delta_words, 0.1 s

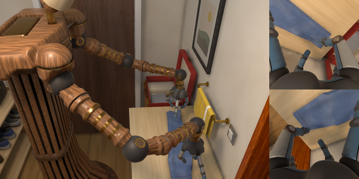R 321 1143 882, 1 100 0, 95 -1 32, 50, tips 0 -35 179, 146 0 157, 0 35 178, -146 0 157. L 316 1143 1375, 1 100 1, -97 1 23, 50, tips 0 35 179, 146 0 157, 0 -35 179, -146 0 157. Base. Camera 1341, 0 58 81, 100 1 0

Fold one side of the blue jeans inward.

R left 9 up 8 near 9 ccw 7 tipleft 1 open 1t500500500i500500500m500500500r500500500 L left 10 up 10 away 6 cw 8 tipleft 1 close 1t500501500i500500500m500499500r500500500 B500500500
